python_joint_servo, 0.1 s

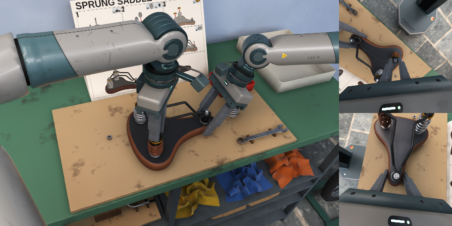R joints 109 45 -113 109 -66 56 -35, 578 -142 34, 0 42 -91, 100 0 0, 54. L joints 112 21 -95 107 111 -87 -47, 520 30 131, 0 0 -100, -75 66 1, 20. Torso joints 591. Base. Camera 109 207 676, 61 -31 -73, -38 -92 8
right.servo_j([1.902, 0.782, -1.966, 1.901, -1.150, 0.979, -0.616])
right.gripper.move(0.054)
left.servo_j([1.957, 0.367, -1.660, 1.866, 1.931, -1.519, -0.815])
left.gripper.move(0.020)
torso.move(0.591)
base.move(0.000, 0.000, 0.000)

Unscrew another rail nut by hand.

right.servo_j([1.901, 0.782, -1.967, 1.901, -1.151, 0.978, -0.614])
right.gripper.move(0.044)
left.servo_j([1.903, 0.370, -1.593, 1.874, 1.888, -1.572, -1.381])
